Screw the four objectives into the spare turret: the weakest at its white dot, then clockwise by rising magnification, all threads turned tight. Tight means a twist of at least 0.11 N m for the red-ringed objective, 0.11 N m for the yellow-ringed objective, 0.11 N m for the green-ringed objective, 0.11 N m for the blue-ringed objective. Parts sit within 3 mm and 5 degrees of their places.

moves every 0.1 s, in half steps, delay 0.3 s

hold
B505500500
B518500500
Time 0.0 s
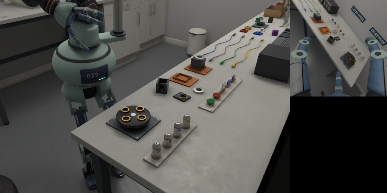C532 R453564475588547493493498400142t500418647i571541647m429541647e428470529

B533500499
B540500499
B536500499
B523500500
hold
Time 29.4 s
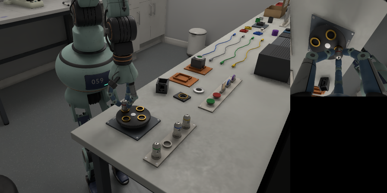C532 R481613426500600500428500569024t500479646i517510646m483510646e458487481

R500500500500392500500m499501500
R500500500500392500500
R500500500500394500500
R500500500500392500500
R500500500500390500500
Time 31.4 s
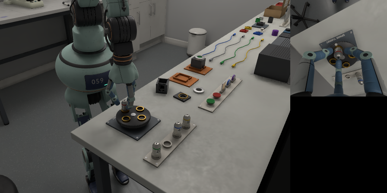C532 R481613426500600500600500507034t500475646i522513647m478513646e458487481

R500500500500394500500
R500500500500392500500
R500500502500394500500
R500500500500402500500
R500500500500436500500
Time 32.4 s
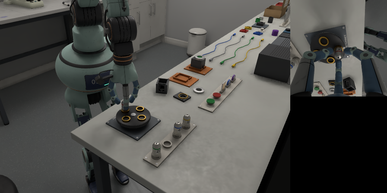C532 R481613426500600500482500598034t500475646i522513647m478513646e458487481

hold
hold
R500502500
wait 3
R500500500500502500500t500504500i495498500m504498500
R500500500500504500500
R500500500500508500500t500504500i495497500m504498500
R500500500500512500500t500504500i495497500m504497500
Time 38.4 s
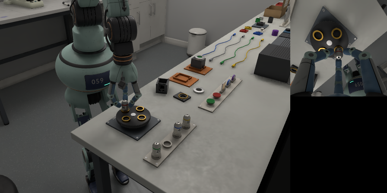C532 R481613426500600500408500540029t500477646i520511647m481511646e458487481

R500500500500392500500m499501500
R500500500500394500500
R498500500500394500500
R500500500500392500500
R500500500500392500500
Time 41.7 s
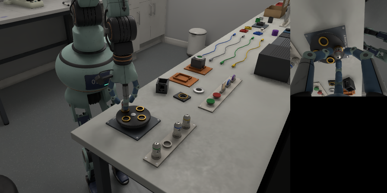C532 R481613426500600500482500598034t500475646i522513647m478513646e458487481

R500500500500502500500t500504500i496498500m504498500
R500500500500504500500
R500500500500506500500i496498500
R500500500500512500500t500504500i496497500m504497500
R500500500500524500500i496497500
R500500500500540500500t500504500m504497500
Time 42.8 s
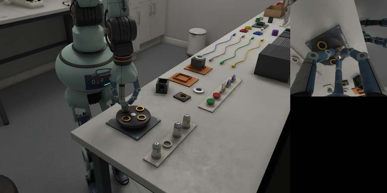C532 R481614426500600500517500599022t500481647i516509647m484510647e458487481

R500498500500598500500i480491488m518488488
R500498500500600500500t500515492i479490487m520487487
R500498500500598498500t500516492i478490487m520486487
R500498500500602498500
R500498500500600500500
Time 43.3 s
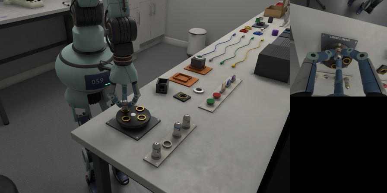C532 R481614426500600500588500547018t500482645i515508646m485510646e458487481

R500498500500600500500
R498498500500600500500
R498498500500600500500
R498498500500594500500
R498498500500558500500
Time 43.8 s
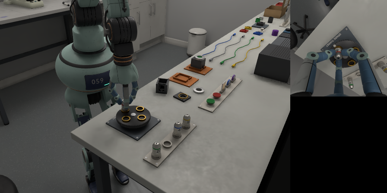C532 R481614426500600500591500458018t500482645i515508646m485509646e458487481

hold
hold
hold
R498496500500520500500
R498496500500540498500
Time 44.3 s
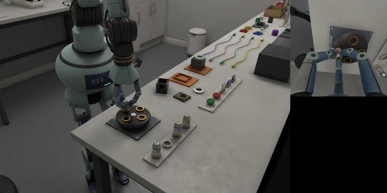C532 R481614426500600500548500412018t500483645i515508646m485509646e458487480

R498498500500546498500
R498498502500546500500t500515492i479491487m519486487
R498496502500548500500
R498496500500548500500
R498498500500548500500
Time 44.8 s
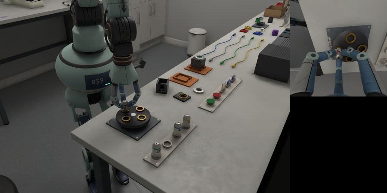C532 R481614426500600500527500404018t500482645i515508646m485509646e458487481

R498498502500548500500
R498496502500546500500
R500496502500546500500i477491487m518484487
R500498502500548500500
R500496500500548500500
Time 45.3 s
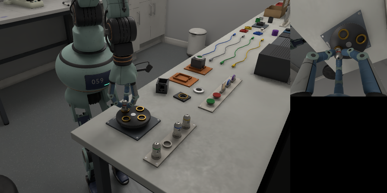C532 R481614426500600500482500402018t500483645i515508646m486510646e458487481

R500496500500550500500
R500498502500548500500
R500498502500536500500i476493486m516482487
R500498502500522500500i475495487m515480487
R500496502500516500500
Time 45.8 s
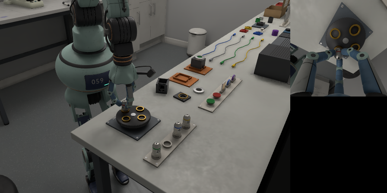C532 R481614426500600500441500419018t500482645i516507646m487511645e458487481

R498496502500516500500i475497487m514478487
R498498502500518500500
R500496502500518500500i474499487m513476487
R500500500500496500500
Ri473501487m513475486
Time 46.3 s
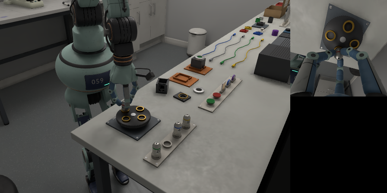C532 R481614426500600500424500434018t500483645i516505646m488513645e458487481

hold
hold
Rt501514493i474501487m513475486
Rt501511495i480498491m513483490
Rt500504499i493500498m504494498
R498498502t500499500i501500500m499501500
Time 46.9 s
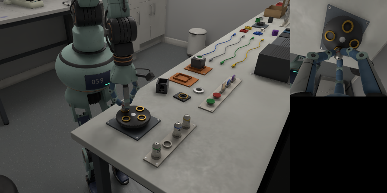C532 R481614426500600500424500435018t500483645i516505645m486512646e458487480

Rt500497500i503502500m497501500
Rt500496500i503503500m496502500
R500500500
Rt500499500
Ri502502500m498501500
Rt500498500i502503500m497499500
Ri502503500m497499500
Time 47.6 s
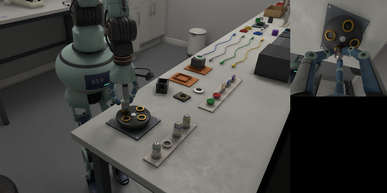C532 R481614426500600500423500436027t500478646i520508646m483514646e458487481

Rt500497501i501503501m497499501
R500496500
R500490500i500502500
R504476499500490500500t500499500m499499500
R510466496500480500500
R516468497500472498500
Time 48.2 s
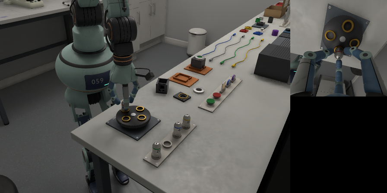C532 R481613426500600500423500436033t500476646i522512647m479513647e458487481

R521474494498466498500
R527478493491464497500
R531484493487466494500
R532488495483468493500
R534490494479468493500
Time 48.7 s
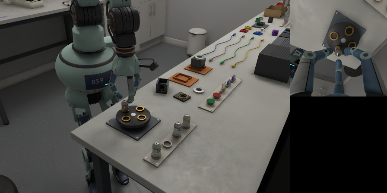C532 R484606425501600499438500422034t500475646i522513646m478512647e457484484

R536492494479470493500
R539494491478470491500
R541498491479470493500
R543500491481468495500
R549502490484466499500
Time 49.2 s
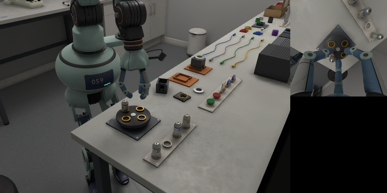C532 R494603423509598484464488407034t500475646i522513646m478512647e458481489

R553502487486464502500
R557504487491464506500
R555508487493464507500
R555510487493464507500
R553510487495464509500
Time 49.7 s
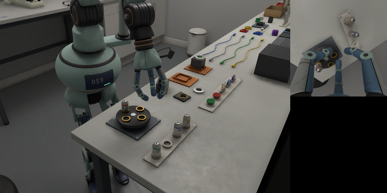C532 R506603420518594472494473404034t500475646i522513646m478512647e461482489

R547510488502466512500
R544510487507466515500
R541512489509468517500
R535512490511470518500
R531512491513470518500
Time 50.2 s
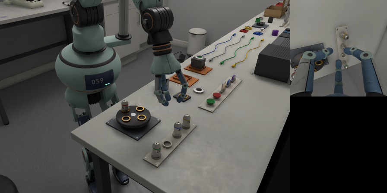C532 R520605416519595475528471409034t500475646i522513646m478512647e469489484

R529510491515470518500
R525512492515468516500
R521514492512468514500
R515514495510466511500
R510512496507468507500
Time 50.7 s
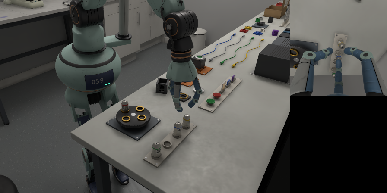C532 R529608414508599490557488419034t500475646i522513646m478512647e478499477

R504508499505480503500
hold
R500500500500498500500
hold
hold
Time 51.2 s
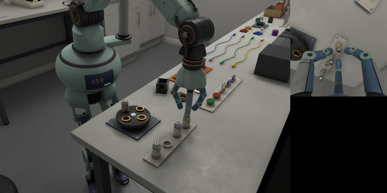C532 R533611413500600500578500437034t500475646i522513646m478512647e483508472

R500520498
R500540498
R502544498
R502534500
R500520500
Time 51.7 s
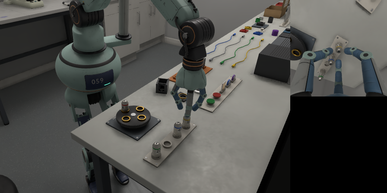C532 R533613413500600500578500438034t500475646i522513646m478512647e483509471

hold
hold
hold
Rt500504500i496498500m505498500
hold
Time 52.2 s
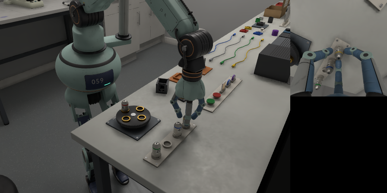C532 R533620413500600500578500438034t500475646i522513646m478512647e485513470

Rt500504500i496498500m505498500
Rt500504500i496497500m504497500
Rt500504500i496497500m503498500
Rt500501500i498498499m503498499
Rt500506497i491495495m510495495
Rt500511494i485491491m516491490
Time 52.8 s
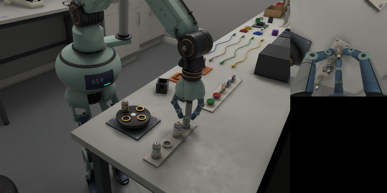C532 R533620413500600500578500438023t500480646i517510647m483510647e485513470

R500496500t500512494i485492491m516491491
R500488500t500512494i484491491m516490490
R498482502500492500500t500509496i487493493m512493493
R494480503500478500500m513493493
R487480506500468500500
